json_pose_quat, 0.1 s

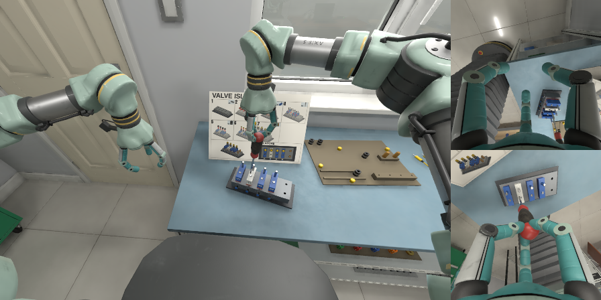R 516 -54 1040, -11 -9 -99, -83 -53 14, 11, tips 0 -10 142, 13 6 144, -15 7 144. L 439 275 980, 1 0 -100, 95 32 0, 63, tips 0 39 147, 34 -20 147, -34 -20 146. Base. Head 5 46. Camera 107 9 1393, 69 6 -72, 8 -100 0
{"right": {"position": [0.516, -0.054, 1.040], "rotation": [0.066, 0.875, -0.478, -0.028], "gripper": 0.011, "thumb": [0.000, -0.010, 0.142], "index": [0.013, 0.006, 0.144], "middle": [-0.015, 0.007, 0.144]}, "left": {"position": [0.439, 0.275, 0.980], "rotation": [0.002, 0.582, 0.813, 0.001], "gripper": 0.063, "thumb": [0.000, 0.039, 0.147], "index": [0.034, -0.020, 0.147], "middle": [-0.034, -0.020, 0.146]}, "base": [0.000, 0.000, 0.000], "head": [0.082, 0.798]}

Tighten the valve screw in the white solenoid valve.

{"right": {"position": [0.512, -0.051, 1.040], "rotation": [0.072, 0.979, -0.189, -0.007], "gripper": 0.000, "thumb": [0.000, -0.001, 0.136], "index": [-0.008, -0.003, 0.131], "middle": [0.006, -0.002, 0.131]}, "left": {"position": [0.439, 0.274, 0.980], "middle": [-0.034, -0.019, 0.146]}}
